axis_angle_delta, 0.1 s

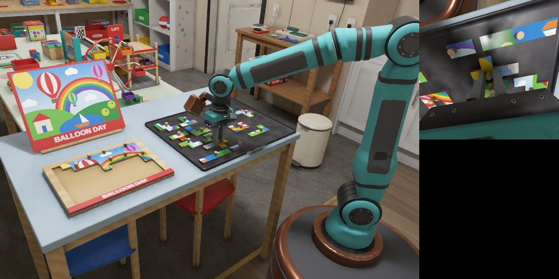R 339 471 809, 0 0 -100, -38 92 0, 18. Camera -649 838 1422, 82 -28 -50, -29 -96 6

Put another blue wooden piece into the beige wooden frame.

position: 0.0 0.0 -0.1; rotation: 0.31 -0.95 0.00 0.4; gripper: 0.0
